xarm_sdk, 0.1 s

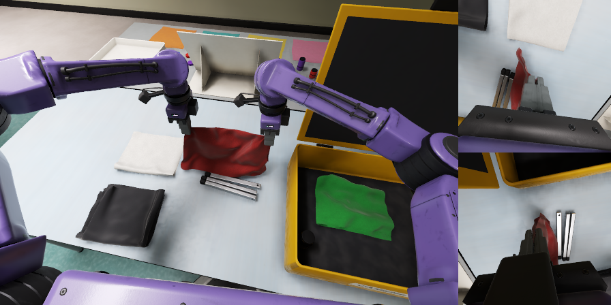R 522 -75 165, -2 -11 -99, -100 9 1, 6. L 539 184 165, 0 0 -100, 100 -3 0, 3. Base. Head 6 54. Camera 122 7 643, 58 6 -81, 10 -100 0
right.set_servo_cartesian([521.8, -75.4, 164.9, 179.4, -6.3, -95.0])
right.set_gripper_position(56)
left.set_servo_cartesian([538.7, 184.3, 164.9, -180.0, -0.2, 88.5])
left.set_gripper_position(27)
base.move(0.0, 0.0, 0.0)
head.move(5.7, 54.4)

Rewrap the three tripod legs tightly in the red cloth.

right.set_servo_cartesian([543.0, -78.8, 166.3, 179.5, -6.3, -95.0])
right.set_gripper_position(18)
left.set_servo_cartesian([559.8, 180.9, 165.7, -180.1, -0.2, 88.6])
left.set_gripper_position(40)
